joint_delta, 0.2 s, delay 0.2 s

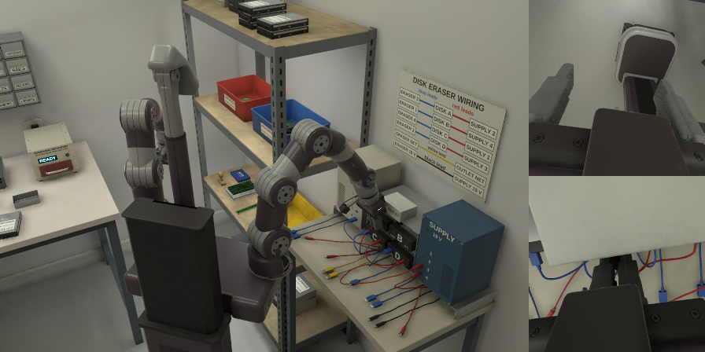R joints 40 9 25 106 -4 20 9, 377 -460 147, 24 -23 -94, -70 -71 0, 9. L joints 15 -1 0 127 0 54 -15, 322 258 241, 0 0 -100, 0 -100 0, 94. Torso joints 653. Base. Camera -995 -553 1138, 81 29 -51, 31 -95 -4

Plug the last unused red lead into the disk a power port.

R502520499475501482498491 L497502500498499500504500 B500500500
